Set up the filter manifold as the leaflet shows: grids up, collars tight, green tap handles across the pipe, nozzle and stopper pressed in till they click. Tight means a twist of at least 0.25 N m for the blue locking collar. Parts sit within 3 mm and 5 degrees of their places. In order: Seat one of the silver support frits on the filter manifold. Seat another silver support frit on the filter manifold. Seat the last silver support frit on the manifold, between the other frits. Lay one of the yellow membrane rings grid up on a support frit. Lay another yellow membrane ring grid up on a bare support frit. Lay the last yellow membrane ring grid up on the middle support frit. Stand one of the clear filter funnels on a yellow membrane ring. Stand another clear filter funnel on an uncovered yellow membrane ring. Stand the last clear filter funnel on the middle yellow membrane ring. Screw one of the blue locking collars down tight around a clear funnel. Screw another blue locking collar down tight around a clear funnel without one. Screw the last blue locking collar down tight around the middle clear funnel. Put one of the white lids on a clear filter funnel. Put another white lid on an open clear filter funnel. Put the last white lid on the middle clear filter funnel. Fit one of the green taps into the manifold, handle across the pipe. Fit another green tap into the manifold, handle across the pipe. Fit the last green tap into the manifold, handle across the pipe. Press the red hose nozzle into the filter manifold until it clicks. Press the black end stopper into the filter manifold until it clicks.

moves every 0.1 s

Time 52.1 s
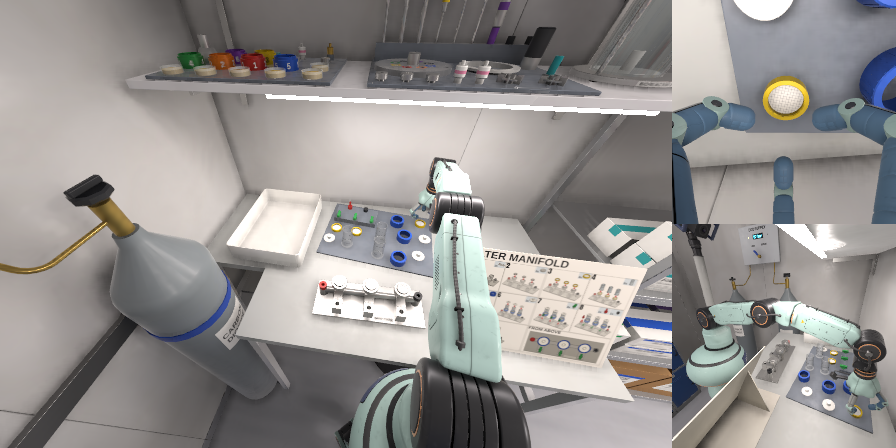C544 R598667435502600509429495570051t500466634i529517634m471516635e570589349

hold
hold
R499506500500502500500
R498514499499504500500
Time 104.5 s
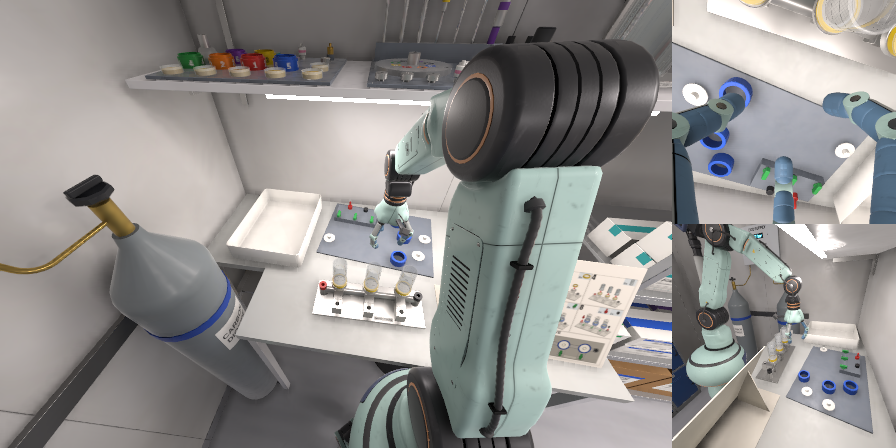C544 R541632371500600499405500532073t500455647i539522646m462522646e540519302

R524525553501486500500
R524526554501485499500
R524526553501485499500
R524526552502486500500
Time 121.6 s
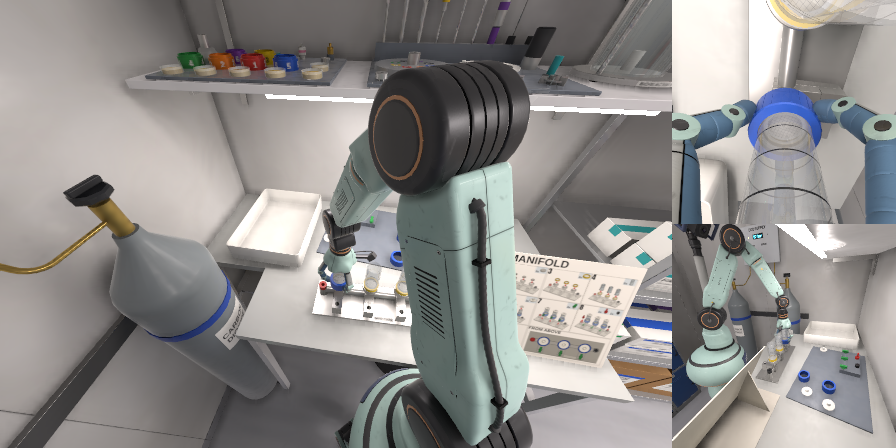C544 R504655347500600500441500420052t500467646i529518646m471517646e524522302

R500499500500552500500
R500499500500552500500
R500499500500552501500
R500499500500552501500
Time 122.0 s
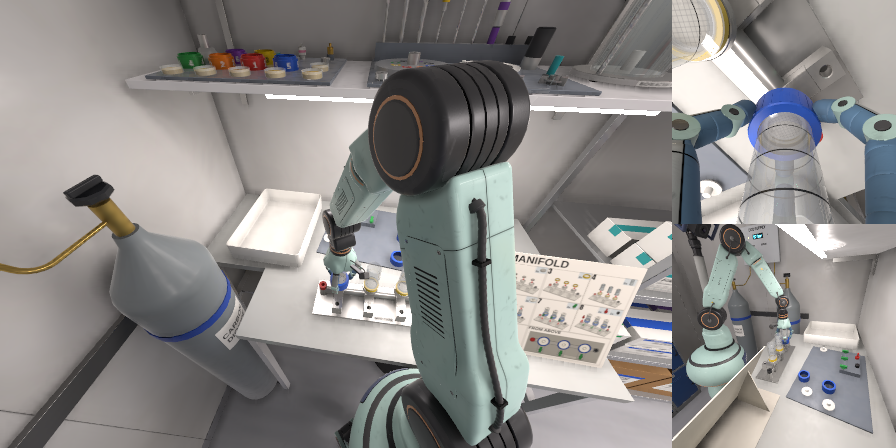C544 R504655347500600500401500485052t500467646i530518646m471517646e524522302

R500499500500552500500
R500499500499551500500
R500499500500552501500
R500499500500551501500
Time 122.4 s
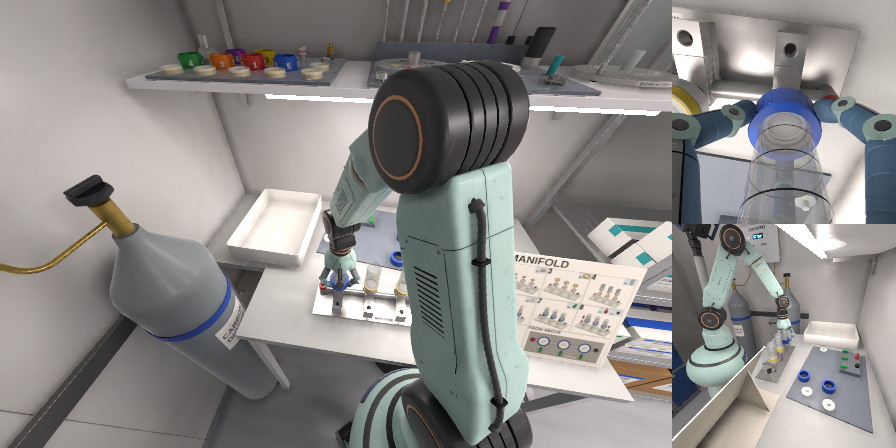C544 R504655347500600500419500559052t500467646i530517646m471517646e524522302

R500499500500551500500
R500499500500552500500
R499499500500551501500
R500499501500552501500
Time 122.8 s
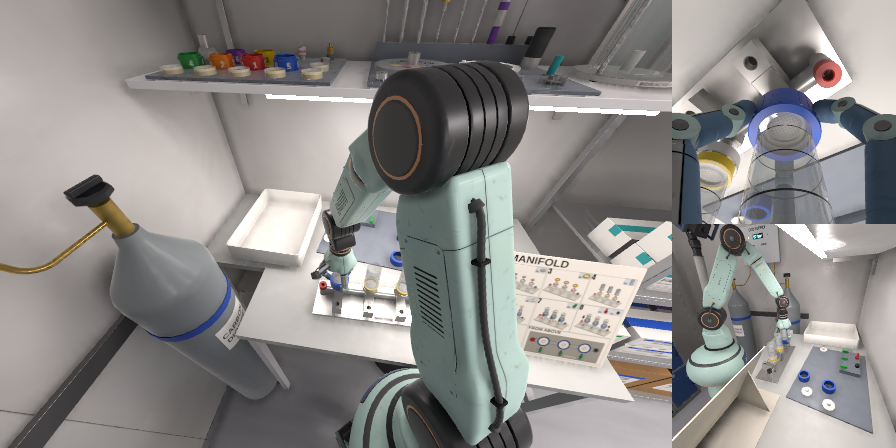C544 R504655347500600500485500599052t500467646i529518646m471517646e524522302

R500499501500552500500
R500499501500552500500
R500499501500552501500
R500499501500551501500
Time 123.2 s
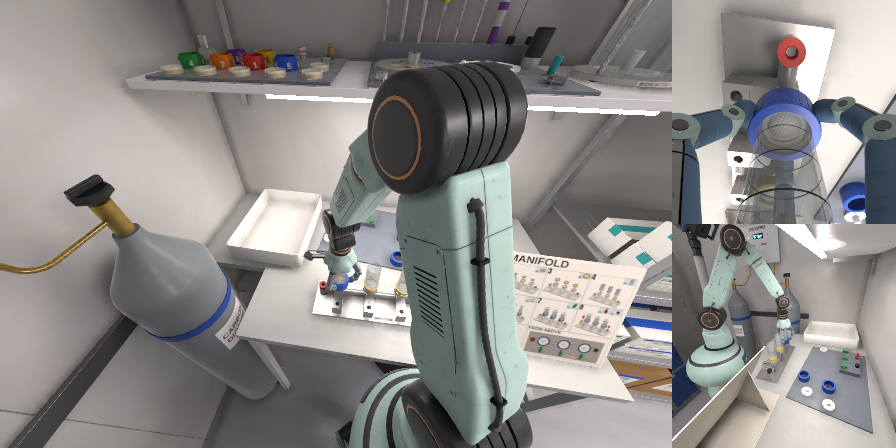C544 R504655347500600499559500581052t500466646i529517646m471517646e524522302

R500499501500552500500
R500499501500552500500
R500499501500552500500
R500499501500552500500
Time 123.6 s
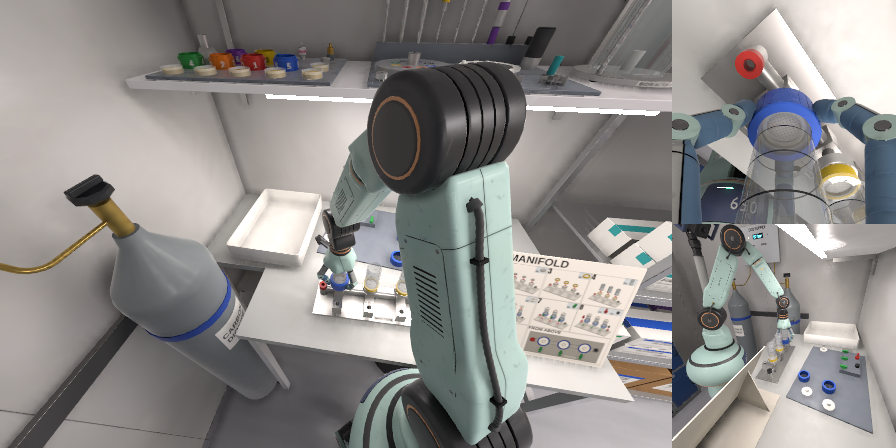C544 R504655347500600499599500516052t500467646i529518646m471517646e524522302

R500499501501553500500
R501499501501552500500
R501499500500551501500
R501499500500551501500
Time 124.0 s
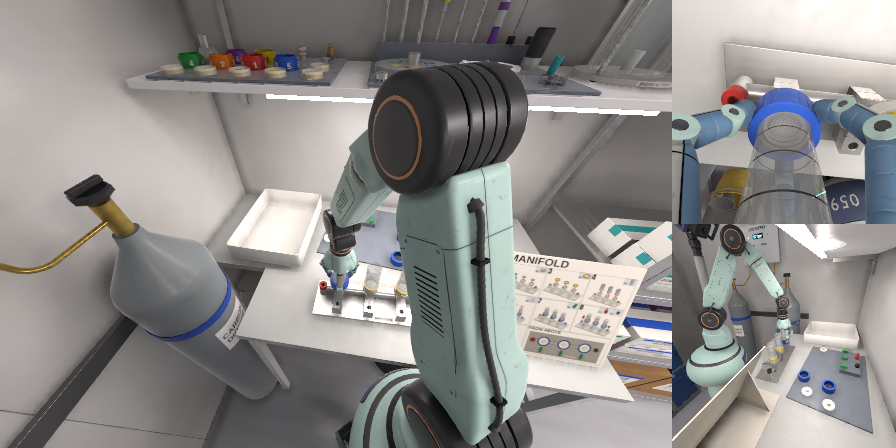C544 R504655347499600500581500442052t500466646i529518646m471517646e524522302

R501499500500546500500
R501499500500528500500
R501499500500509500500
hold
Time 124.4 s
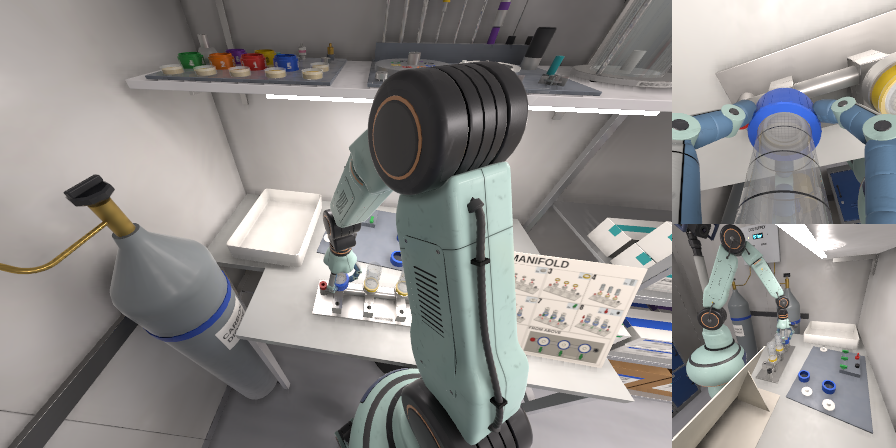C544 R504655347500600500556500417052t500467646i529518646m471517646e524522302

R501499500500500500500
Rt500524491i469481484m532483484
Rt500507498i490494497m510495497
Rt500499500i501501500m499500500
Rt500497500i503502500m497501500
R500499500t500495500i505503500m496503500
Rt500495500i505502500m496503500
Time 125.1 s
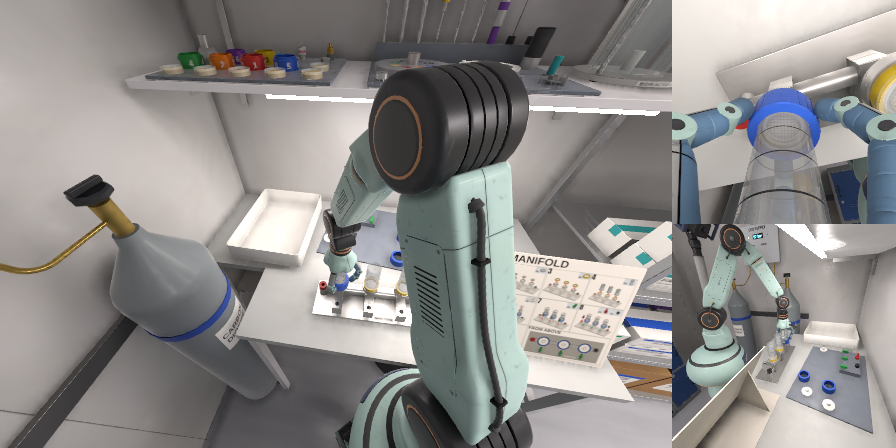C544 R504655347500600500556500417059t500462646i532519647m467518647e524522302

hold
Ri502500500
R500500500500495500500
R500500500500476500500
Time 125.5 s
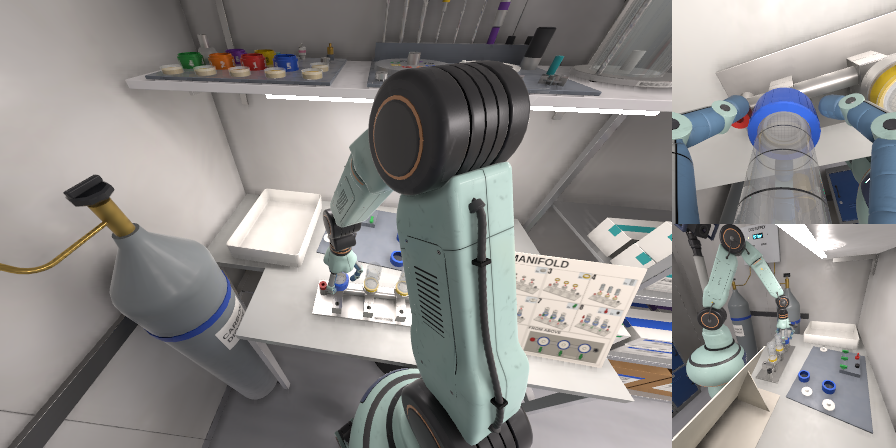C544 R504655347500600500559500419066t500459646i536520647m465520646e524522302

R500500500500457500500
R500500500500450500500
R500500500501449500500
R500500500501449500500
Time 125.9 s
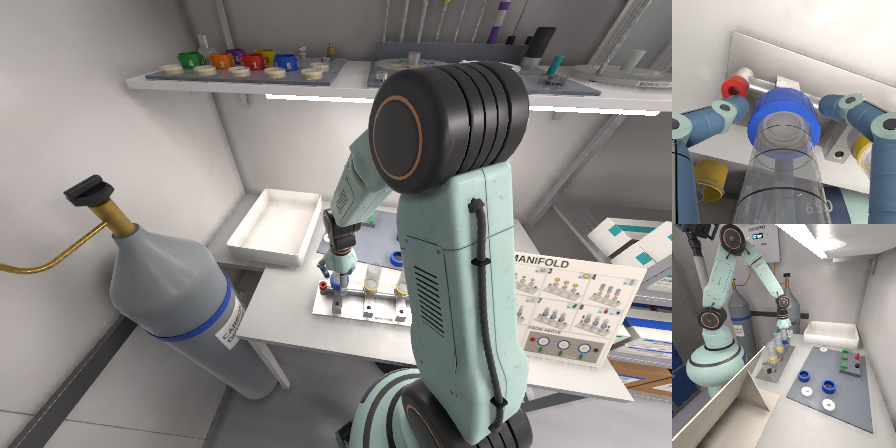C544 R504655347500600500597500477066t500459646i536520647m465521646e524522302

R500500500500449499500
R500500500500448499500
R500500500500449500500
R500500500500449500500
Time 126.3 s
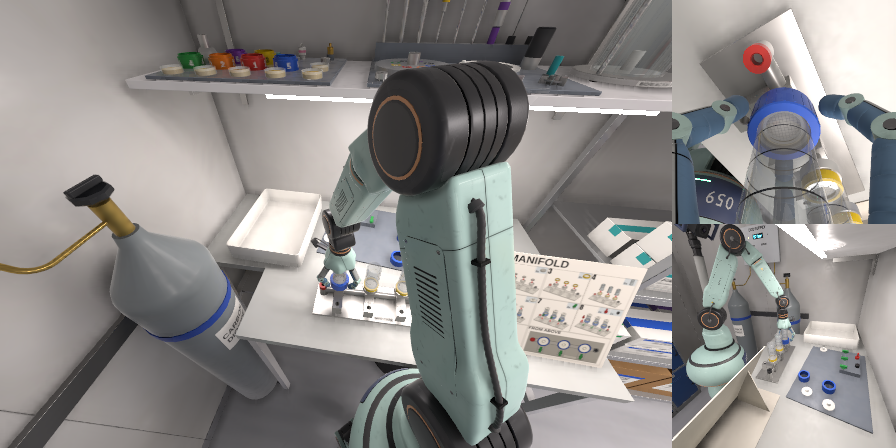C544 R504655347500600500586500552066t500459646i536520647m465521646e524522302

R500500500500449500500
R500500500500447500500
R500500500500453500500
R500500500500472500500
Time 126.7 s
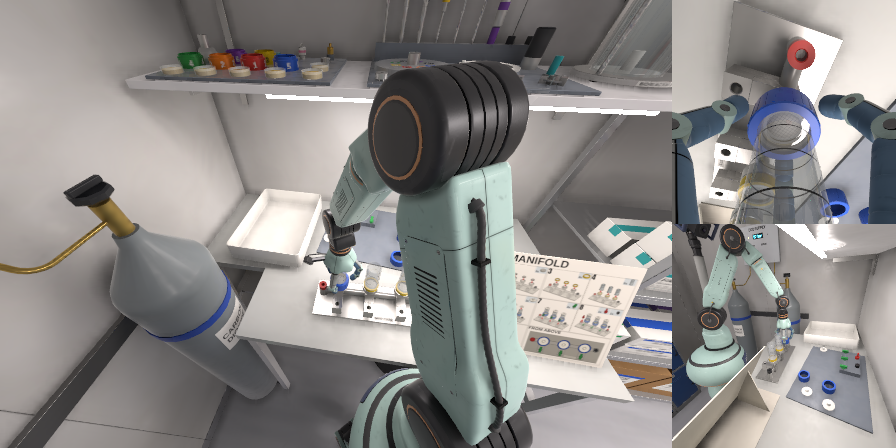C544 R504655347500600500527500596066t500459646i536520647m465521646e524522302

R500500500500491500500
hold
R500500500500500500500
hold
Rt500507500i494497500m506496500
Rt500504500i495497499m505497499
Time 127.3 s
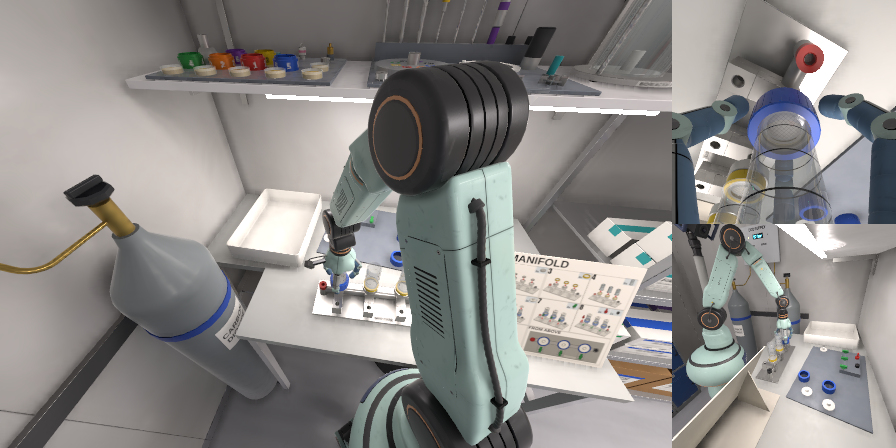C544 R504655347500600500519500598064t500460646i535520647m465520646e524522302

Rt500515496i480489494m520489494
Rt500504500i496498500m504498500
Rt500506499i493496498m507496498
Rt500519494i476486490m523486490
Rt500532486i462478477m538478477
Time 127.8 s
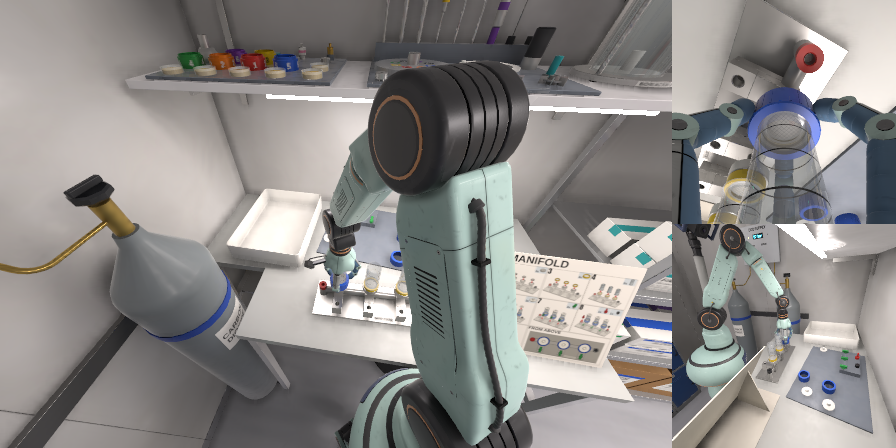C544 R504655347500600500519500598053t500466646i530517646m470517646e524522302

Rt500534484i459476474m540477474
R500500500500505500500i460477474
R500500500500523500500
R500499501500538500500
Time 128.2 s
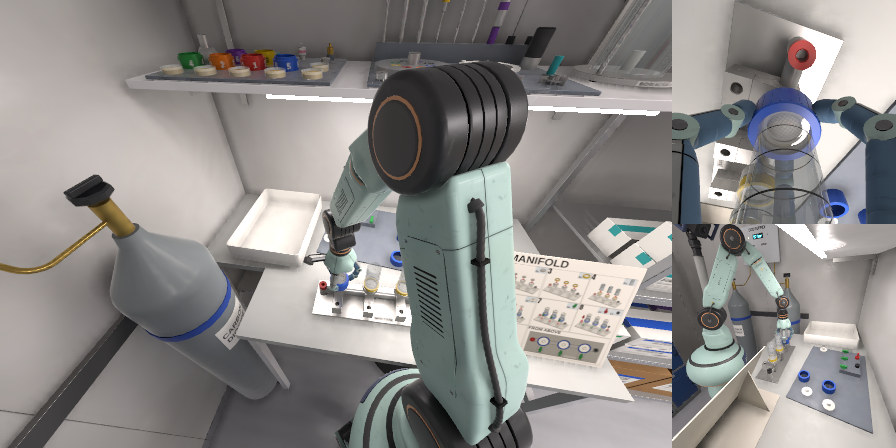C544 R504655347500600500541500591052t500466646i529517646m471517645e524522302

R500499501500535500500m539477475
R500499501500527500500
R500499500500523500500
R500499500500521500500
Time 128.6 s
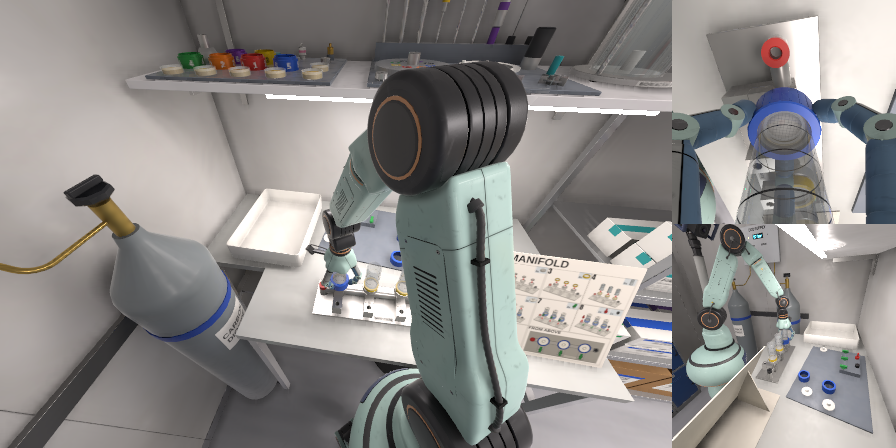C544 R504655347500600500574500567052t500466646i530517646m472517645e524522302

R500499501500521500500
R500499501500521500500
R500499501500522500500
R500499501500522500500
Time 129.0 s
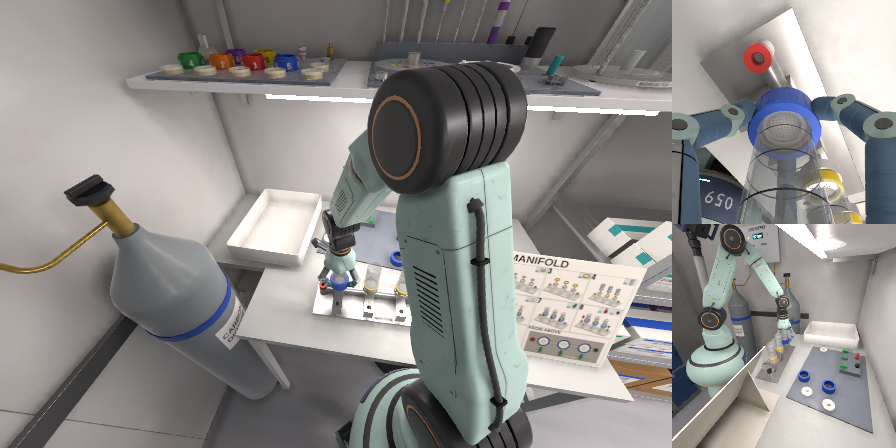C544 R504655347500600500592500540052t500466646i531514646m473519645e524522302

R500499501500522501500
R500499501500520501500i457481474m535473475
R500499501500516500500
R500500500500496500500i454487474m531469476
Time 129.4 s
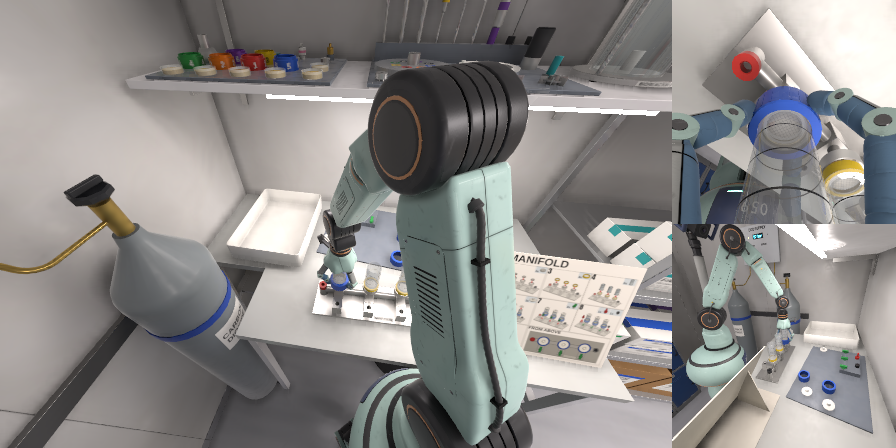C544 R504655347500600500598500519052t500467645i534510645m477523645e524522302

Ri453489474m530467476
hold
Rm533468475
hold
Rt500524490i465489484m526475484
Rt500507498i489497497m508492497
Rt500499500i501501500m499501500
Rt500497500i503502500m497501500
